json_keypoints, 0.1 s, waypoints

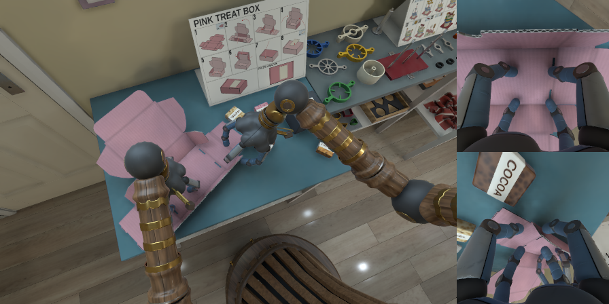R 569 -183 49, 21 40 -89, -12 92 38, 60, tips 0 -40 179, 40 0 179, 0 40 179, -40 0 179. L 626 52 21, 1 0 -100, -74 67 -1, 93, tips 0 55 178, 55 0 178, 0 -57 179, -58 -1 179. Base. Camera 388 53 763, 26 -28 -93, -71 -71 2
{"right": {"points": [543.6, -231.2, 156.2, 573.3, -219.5, 33.9, 564.0, -146.5, 64.6], "thumb": [0.0, -39.5, 179.0], "index": [39.8, 0.3, 178.9], "middle": [0.0, 39.9, 178.7], "ring": [-39.6, -0.1, 179.0]}, "left": {"points": [624.8, 52.5, 140.6, 584.0, 90.2, 20.2, 668.1, 14.8, 21.1], "thumb": [0.0, 55.2, 178.4], "index": [55.2, -0.1, 178.0], "middle": [0.5, -57.3, 178.8], "ring": [-57.5, -0.8, 178.8]}, "base": [0.0, 0.0, 0.000]}

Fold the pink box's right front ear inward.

{"right": {"points": [567.5, -226.3, 155.7, 595.6, -214.3, 33.0, 586.9, -141.4, 64.0], "index": [40.4, -0.2, 178.8], "middle": [0.2, 40.1, 179.3], "ring": [-39.6, -0.2, 178.9]}, "left": {"points": [623.0, 52.7, 126.5, 582.2, 89.2, 6.3, 664.5, 16.0, 6.7], "thumb": [0.0, 54.6, 178.8], "index": [53.2, 0.2, 178.4], "middle": [-0.4, -55.1, 179.0], "ring": [-55.4, 0.4, 179.2]}, "base": [-0.2, -0.5, 0.000]}
